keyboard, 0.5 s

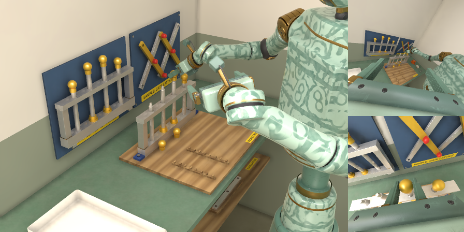R -4 758 1717, -66 63 41, 53 1 85, 32. L 97 436 932, -20 19 96, 95 -20 24, 110. Base. Camera 1057, 0 49 87, 100 0 0

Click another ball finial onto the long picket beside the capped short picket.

R> f12 x10
